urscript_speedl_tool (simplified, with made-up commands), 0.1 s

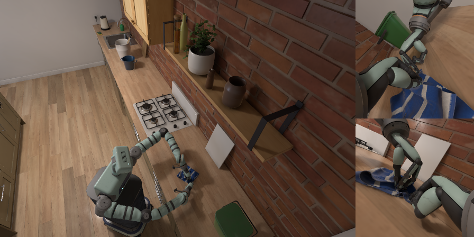R 157 1581 717, 10 81 57, 69 -47 55, 0, tips 18 37 67, 14 43 105, 5 37 63. L 136 1568 756, 9 99 -11, -63 14 76, 0, tips 11 -34 105, 17 -41 105, 4 -42 106. Camera 1590, 2 73 68, 100 -3 0

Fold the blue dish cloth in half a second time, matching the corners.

right: speedl(in_tool([0.000, 0.000, 0.000, 0.00, 0.00, 0.00]), a=5)
right: rq_move(255)
right: set_thumb([0.000, 0.000, 0.000])
right: set_index([0.000, 0.000, 0.000])
right: set_middle([0.000, 0.000, 0.000])
left: speedl(in_tool([-0.016, -0.010, 0.002, 0.00, 0.00, 0.00]), a=5)
left: rq_move(254)
left: set_thumb([0.000, 0.000, 0.000])
left: set_index([0.000, 0.000, 0.000])
left: set_middle([0.000, 0.000, 0.000])
